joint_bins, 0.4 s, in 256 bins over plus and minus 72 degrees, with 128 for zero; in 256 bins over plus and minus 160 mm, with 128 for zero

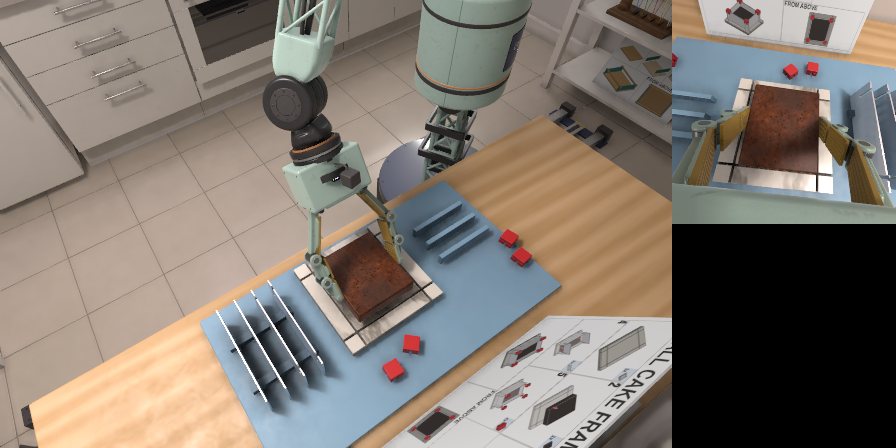R joints 98 53 101 72 34 45, 89 -871 65, 50 -27 -82, -47 -88 0, 125. Torso joints 221. Base. Camera 273 -1250 793, -32 50 -81, 88 48 -5

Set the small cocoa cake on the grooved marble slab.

128 130 128 131 127 125 180 128 128 128 128
